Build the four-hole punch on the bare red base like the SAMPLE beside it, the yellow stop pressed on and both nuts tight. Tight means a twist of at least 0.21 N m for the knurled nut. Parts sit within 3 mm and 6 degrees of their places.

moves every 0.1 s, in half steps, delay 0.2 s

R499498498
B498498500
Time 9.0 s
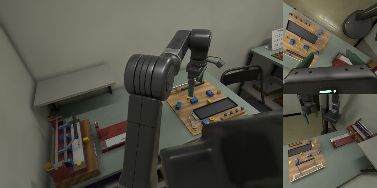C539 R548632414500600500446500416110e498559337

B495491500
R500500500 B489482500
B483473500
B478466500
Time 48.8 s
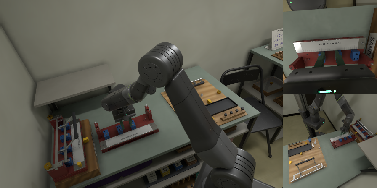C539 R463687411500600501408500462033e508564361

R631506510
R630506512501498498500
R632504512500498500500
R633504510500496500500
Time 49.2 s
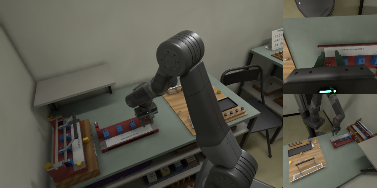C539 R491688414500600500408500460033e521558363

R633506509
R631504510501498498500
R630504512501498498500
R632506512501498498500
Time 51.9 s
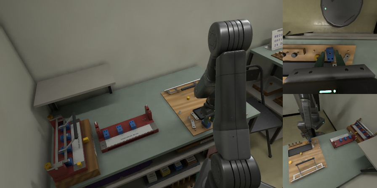C539 R574702421500600500411500455033e559560383

R501518498
R501508498
R499502498
R499500498
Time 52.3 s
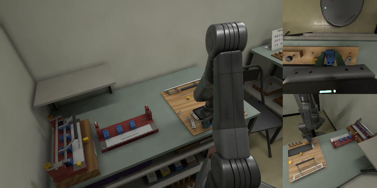C539 R574707421500600500411500455033e559563388

R499500498500500500467
hold
hold
R500498500
hold
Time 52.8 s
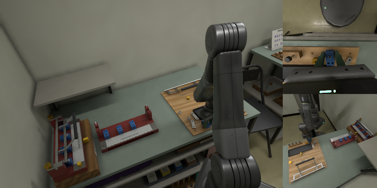C539 R574707421500600500411500455032e559563388

hold
hold
R496474499
R490448499
R468426501
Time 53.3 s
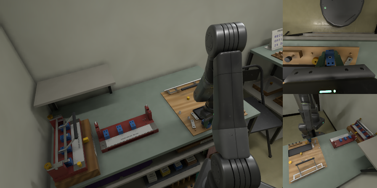C539 R574707421500600500411500455027e559563388

R443418504
R414420508500502500500
R393432510500504500500
R378444509500504500500
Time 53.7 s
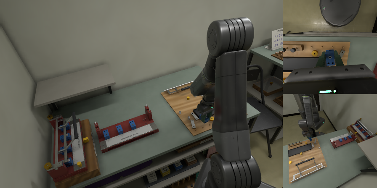C539 R567694422500600500411500455027e556556375

R374452510500504500500
R371458512499506502500
R369462511
R369466511501504502500
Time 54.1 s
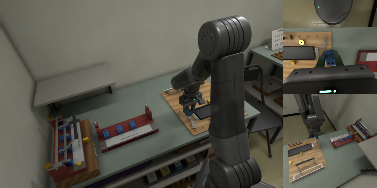C539 R543681424501600500409501458027e546552364

R369472511502506501500
R367486512
R367506512499504502500
R382538511
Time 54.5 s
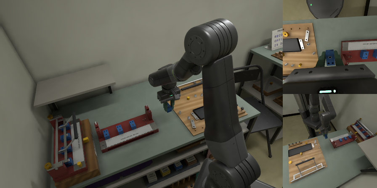C539 R515674427501600501408501461027e537552362

R402566508
R433582507
R463584504
R485568500
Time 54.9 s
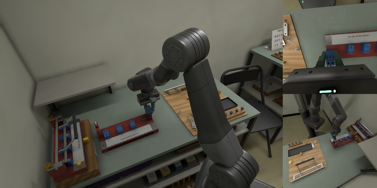C539 R490681429501600500407501463027e522560368

R496548499
R501524498
hold
hold
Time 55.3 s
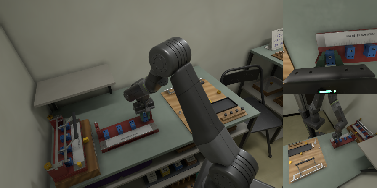C539 R484695430500600500407500463027e514568375

hold
hold
hold
R502496499
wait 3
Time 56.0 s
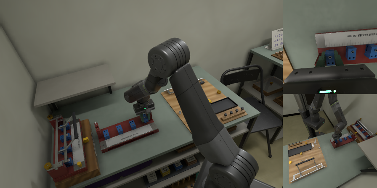C539 R485697430500600500407500463027e513568375

R501500498
R502504499
R503506497
R501506496
R501506498
R501508498
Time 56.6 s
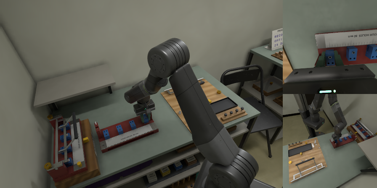C539 R485698430500600500407500463027e513569376

R501508498
R501508498
R501508498
R501508498
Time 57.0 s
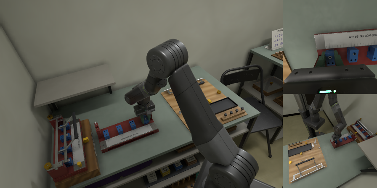C539 R485700429500600500407500463027e512570377

R501504498
R501500498
hold
hold
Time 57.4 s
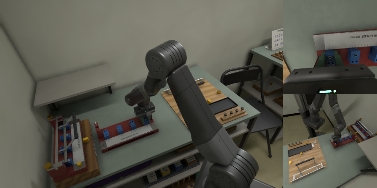C539 R485702429500600500407500463027e511571378

R502500499502500501510
R502500499500500500509
hold
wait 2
R501500498
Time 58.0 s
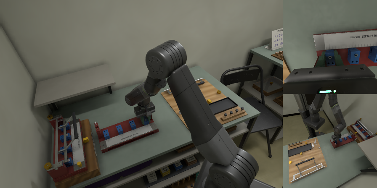C539 R485702429500600500407500463027e511571378

hold
hold
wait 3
R501474498
R502448499
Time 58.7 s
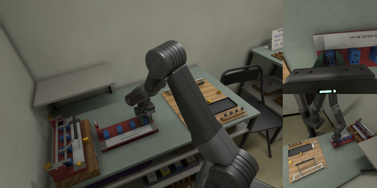C539 R485702429500600500407500463036e511571378

R510424503
R522412509
R549412519
R579428530500500500490
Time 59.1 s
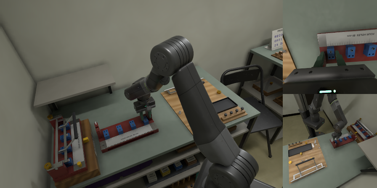C539 R486690430500600500407500463036e515566374

R601468539
R610508543
R612536544
R610548543
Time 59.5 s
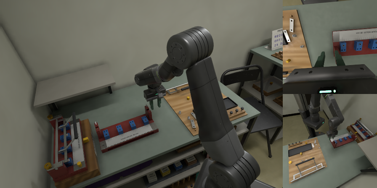C539 R504679437499600500407499463026e528559371

R607554540
R599554538
R581552530
R562550523
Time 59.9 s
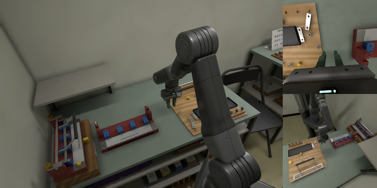C539 R527690447499600500407499463026e535563382

R538546513
R519536506
R506518500
hold
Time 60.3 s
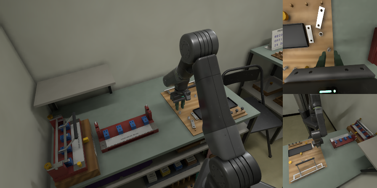C539 R538700452500600500407499463026e540569392

R501498498
hold
R501500498
R499510496
R499520496
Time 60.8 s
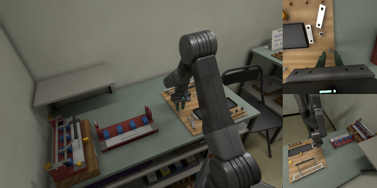C539 R539702452500600500407500463026e539571394

R499524498
R501524498
R501522498
R501516496
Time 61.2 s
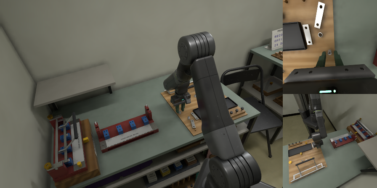C539 R539706452500600500407500463026e539573396

R501508498
hold
hold
R501498496500502500474
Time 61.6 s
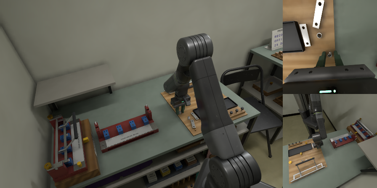C539 R539710452500600500407500463026e538575398

hold
R499498498
hold
R501498498
hold
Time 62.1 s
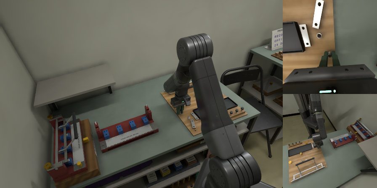C539 R539710451500600500407500464013e538575398

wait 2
R499476498
R495450496
R482426490
R467416484
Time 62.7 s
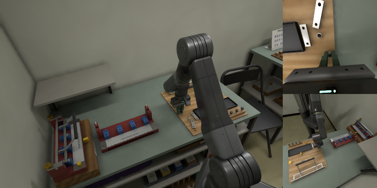C539 R538708452500600500407500464013e538574397

R441418474
R417426465
R398442457
R388460454
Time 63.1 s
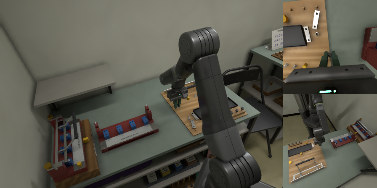C539 R531692449500600500407500464013e538565386

R385476453
R383486452
R383492452
R383498452
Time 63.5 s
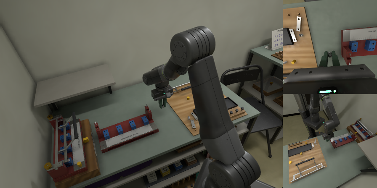C539 R508682439500600500407500464013e529561375

R383500452
R381500452
R381500452
R383500452
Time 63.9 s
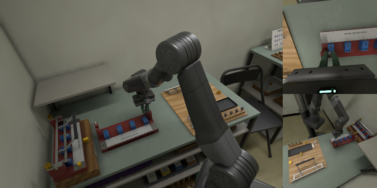C539 R483682430500600500407500464013e518562369

R385500453
R385500453
R387504454
R392510455
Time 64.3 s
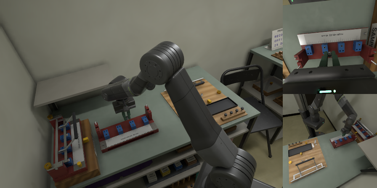C539 R457682420500600500407500464013e506567364

R411522463
R433532472
R463536485
R483532493
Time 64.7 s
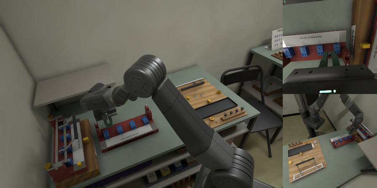C539 R434685410500600500407500464013e493575361

R496520499
hold
hold
hold
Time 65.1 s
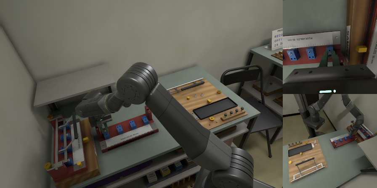C539 R428691408500600500407500464013e488580361

hold
R502510499
R502520499
R502522499
R502514499
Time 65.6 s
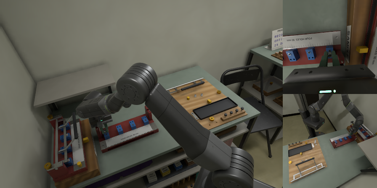C539 R429693408500600500407500464013e488580361

R502510499
R502508499
hold
R502502501
